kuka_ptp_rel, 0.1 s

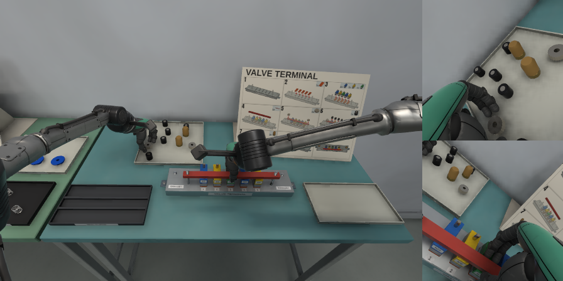R joints 119 7 -115 101 69 -69 102, 476 79 81, -1 -2 -100, 100 -1 -1, 19, tips 15 29 124, 23 63 125, 6 62 125, -10 42 56, -22 41 51. L joints 105 54 -119 69 107 -34 -6, 644 361 21, -1 0 -100, -96 27 1, 38, tips 15 -21 124, 24 -73 125, 7 -73 125, -10 -40 66, -21 -39 59. Torso joints 243. Base. Camera 121 160 535, 73 -3 -68, -1 -100 4

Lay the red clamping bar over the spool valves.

R: PTP_REL {A1 0.66, A2 0.70, A3 0.55, A4 0.54, A5 0.48, A6 -0.16, A7 -0.87}
R: GRIP(31.2)
R: SET_thumb({thumb_x 0.0, thumb_y -5.9, thumb_z 0.0})
R: SET_index({index_x 0.0, index_y 8.1, index_z 0.0})
R: SET_middle({middle_x 0.3, middle_y 8.0, middle_z 0.0})
R: SET_ring({ring_x 0.5, ring_y -1.5, ring_z 2.5})
R: SET_little({little_x 0.3, little_y -1.2, little_z 1.4})
L: PTP_REL {A1 0.09, A2 0.05, A3 -0.06, A4 0.14, A5 -0.11, A6 0.02, A7 0.13}
